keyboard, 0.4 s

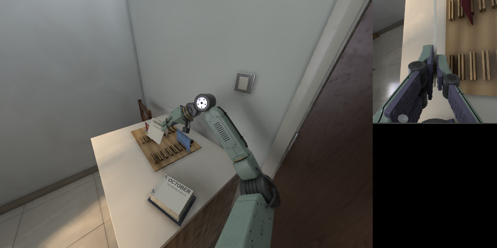R -106 322 531, -73 62 28, 66 54 52, 3. Base. Camera 551, 0 50 86, 100 0 0

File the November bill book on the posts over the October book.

> d41 f20 s79 k12 q2 j10 x3
